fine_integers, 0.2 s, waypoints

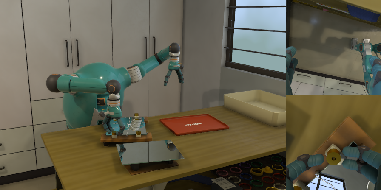R 590 -239 62, 1 -1 -100, -98 -18 -1, 29, tips 0 -24 129, 12 23 131, -12 22 130. L 270 450 170, -1 0 -100, 0 -100 0, 126, tips 0 75 145, 12 -74 147, -12 -74 147. Base. Camera 1816 -1011 640, -76 59 -26, 61 79 0
58956,-23937,6181,24155,-20036,222,2932,0,-2392,12943,1152,2265,13066,-1151,2234,13038,26985,44992,17037,-31390,0,124,12610,0,7513,14545,1151,-7404,14655,-1151,-7405,14655,0,0,0

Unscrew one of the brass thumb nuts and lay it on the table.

58931,-23975,6266,19478,-24641,101,2930,0,-2383,12945,1151,2275,13057,-1152,2324,13023,26952,44977,17077,-31422,-4,5,12610,0,7513,14545,1151,-7404,14655,-1152,-7405,14655,8,32,1
